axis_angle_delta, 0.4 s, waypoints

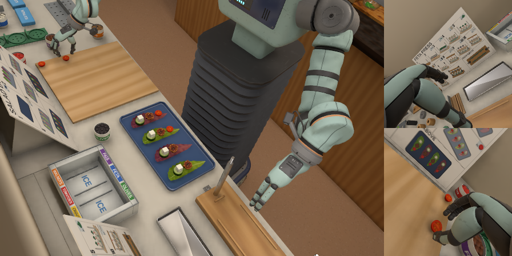R 455 -500 48, 0 0 -100, 94 -34 0, 34, tips 13 16 105, 17 63 105, 3 63 105. L 506 401 286, 0 0 -100, -100 0 0, 81, tips 13 10 103, 18 -89 104, 3 -90 105. Base. Camera 963 445 908, -55 -34 -76, -68 71 17

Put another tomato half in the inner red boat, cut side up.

right position: 0.0 0.0 -2.0; rotation: -0.59 -0.79 -0.17 0.1; gripper: 3.5; thumb: 0.0 -0.1 0.0; index: 0.0 0.0 0.0; middle: 0.0 0.0 0.0
left position: 0.0 0.0 0.0
base: 0.0 0.0 0.0
